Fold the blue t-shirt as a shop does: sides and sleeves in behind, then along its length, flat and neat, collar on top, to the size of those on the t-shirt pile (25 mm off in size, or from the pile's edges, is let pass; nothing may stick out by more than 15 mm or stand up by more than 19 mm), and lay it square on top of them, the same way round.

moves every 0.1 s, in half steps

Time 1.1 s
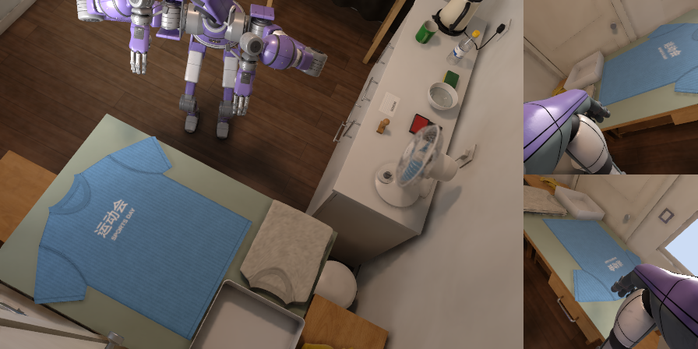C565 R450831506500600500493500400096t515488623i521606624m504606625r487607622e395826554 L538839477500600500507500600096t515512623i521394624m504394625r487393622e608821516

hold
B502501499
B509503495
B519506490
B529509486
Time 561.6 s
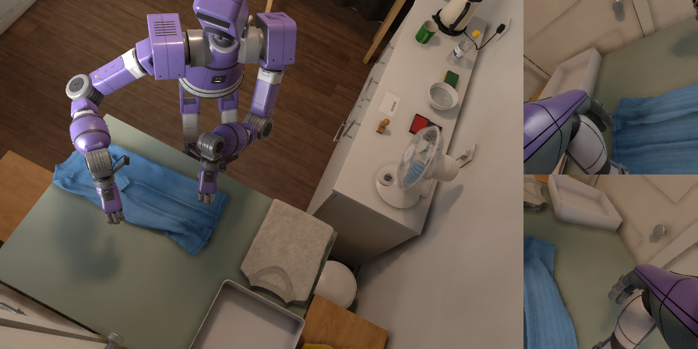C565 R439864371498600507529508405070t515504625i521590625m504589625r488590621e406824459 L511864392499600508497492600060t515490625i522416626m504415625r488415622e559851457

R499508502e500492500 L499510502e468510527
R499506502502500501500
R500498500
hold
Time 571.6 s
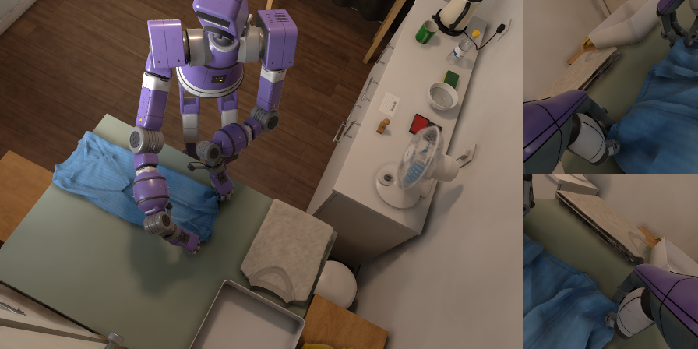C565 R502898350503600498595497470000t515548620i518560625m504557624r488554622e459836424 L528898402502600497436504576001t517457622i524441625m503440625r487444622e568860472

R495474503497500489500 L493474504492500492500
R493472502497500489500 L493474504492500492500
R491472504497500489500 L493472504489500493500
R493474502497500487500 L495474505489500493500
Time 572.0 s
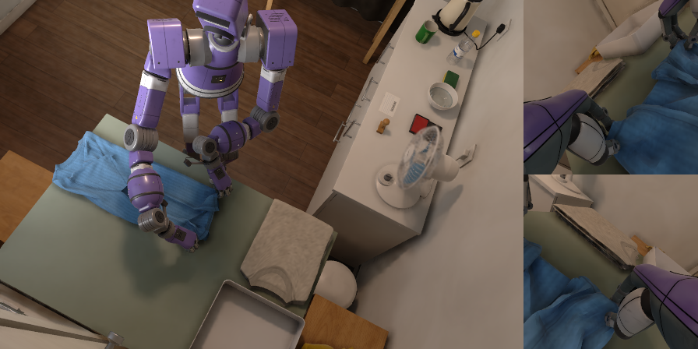C565 R501892350511599496595488470000t515548620i518560625m504557624r488554622e454837426 L527892402508599490436513576001t517457622i524440625m503440625r487445622e567859471

R493474502495500486500 L493472504490500491500
R493474504495500486500 L490472506490500489500
R488474505496500484500 L488474507488500489500
R486472505496500484500 L485474509488500491500
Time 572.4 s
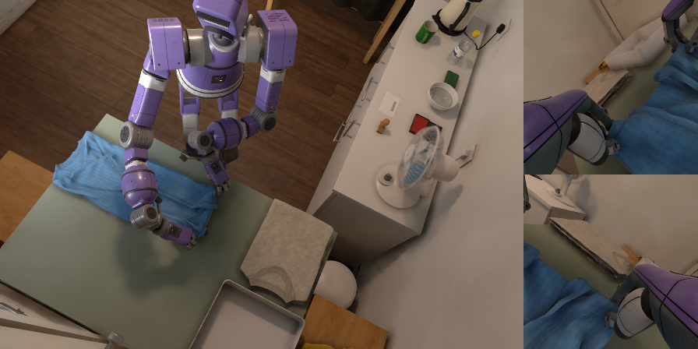C565 R499886351522597493593477470000t515548620i518560625m504557624r488554622e450839429 L525886403515597482437524574001t517456622i524440625m503440625r487445622e566859470

R488474505496500484500 L486474507488500491500i496520491m501511495
R488474505496500484500 L486472507488500491500e491494487
R489476503495500486500 L488476507490500491500i496521491e497490481
R493484502496500491500 L493484504493500494500e498492483
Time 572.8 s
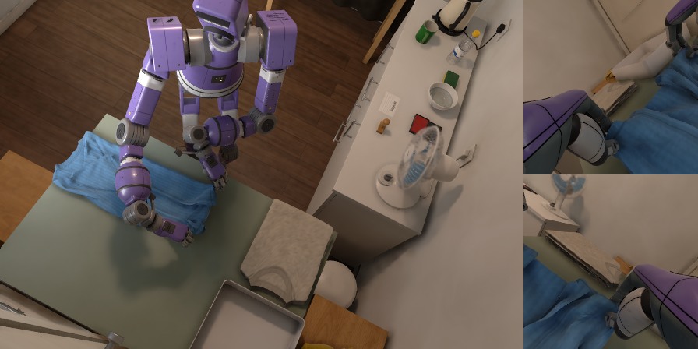C565 R497881352532594490590467472000t515548620i518560625m504557624r488554622e446841432 L523881405521594474439534572001t515456622i519440625m503440625r487445622e564858468

hold
hold
hold
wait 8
R504496493
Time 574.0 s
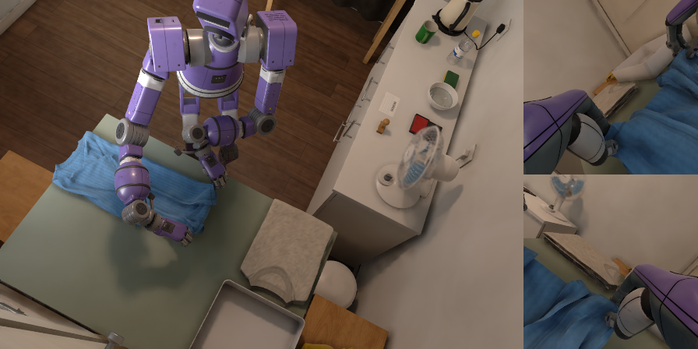C565 R497881352532594489590466472000t515548620i518560625m504557624r488554622e446841432 L523880405522594474439534572001t515456622i517440625m503441625r487446621e564857467

R507492487 L501500502
R510490486 L503500505
R509492488 L503500505
R506494493 L501500502
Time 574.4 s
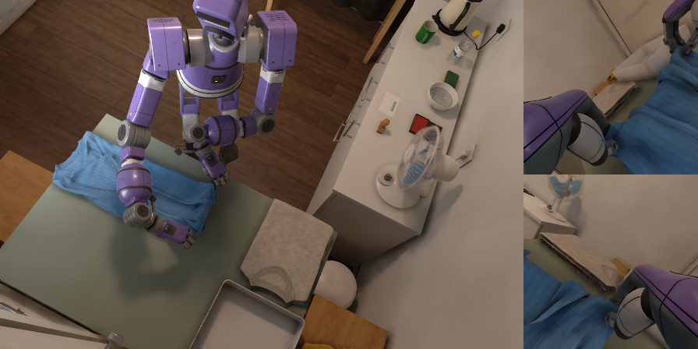C565 R499879349532594490590466472000t515548620i518560625m504557624r488554622e448839430 L523880405522594474439534572001t515456622i517440625m503441625r487446621e565858468

hold
hold
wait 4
B499499500
B497496500
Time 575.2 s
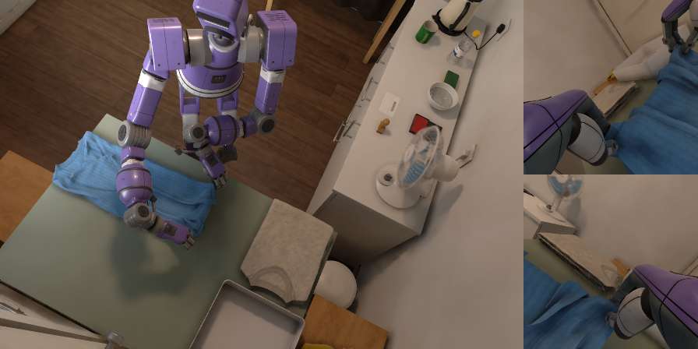C565 R499879349532594489590466471000t515548620i518560625m504557624r488554622e448839430 L523881405522594474439534572001t515456622i517440625m503441625r487446621e564858468

B494492500
B491488500
B489484500
B487480500
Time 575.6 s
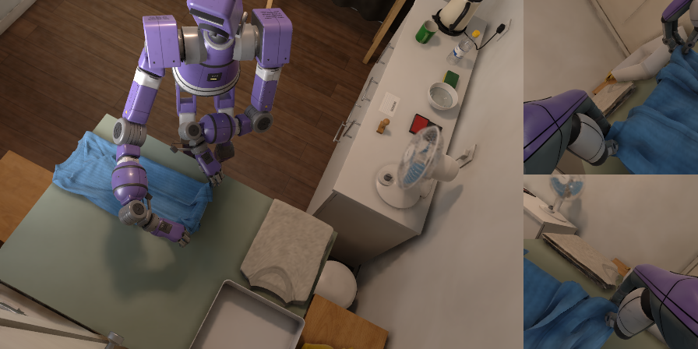C565 R494879351532594489590466471000t515548620i518560625m504557624r488554622e443839432 L518881408522594474439534572001t515456622i517440625m503441625r487446621e559858470

B484477501
B481474501
B479471500
B478469500
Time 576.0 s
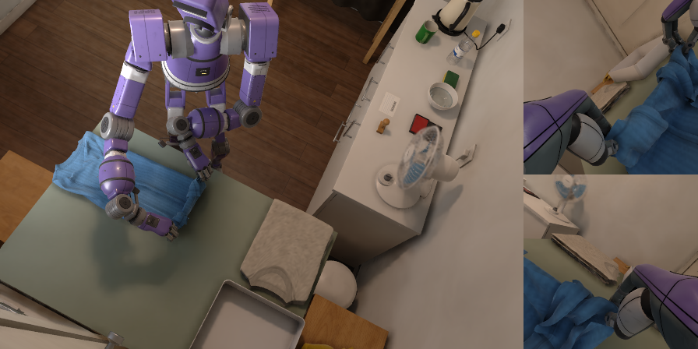C565 R482879356532594490590466472000t515548620i518560625m504557624r488554622e431839437 L506881413522594474439534572001t515456622i517440625m503441625r487446621e548858475

B476467501
B476466501
B474463500
B472461500
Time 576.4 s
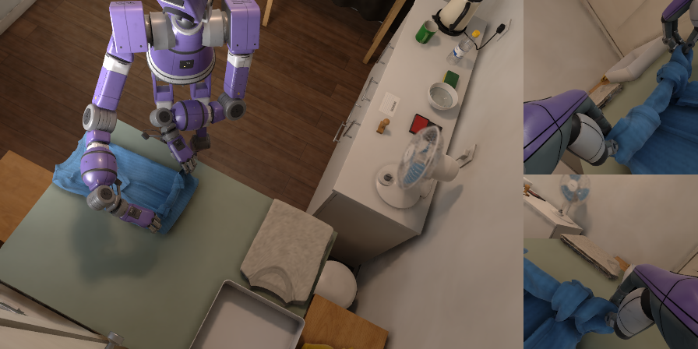C565 R466879363532594490590466472000t515548620i518560625m504557624r488554622e415839444 L490881420522594474439534572001t515456622i517440625m503441625r487446621e531858482

B472461501
B472460501
B472460501
B472460501
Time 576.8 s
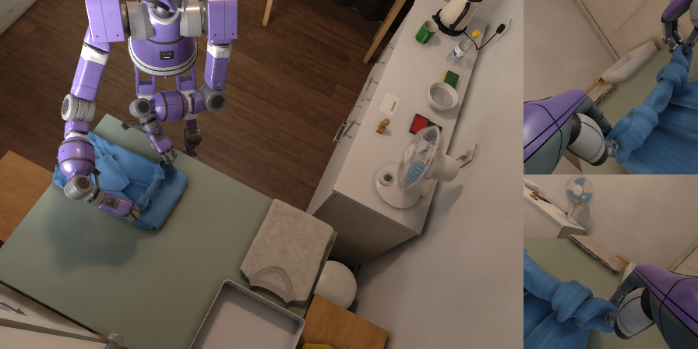C565 R448879371532594490590466472000t515548620i518560625m504557624r488554622e396839452 L471881428522594474439534571001t515456622i517440625m503441625r487446621e512858490

B472460501
B472461500
B473462500
B474464500
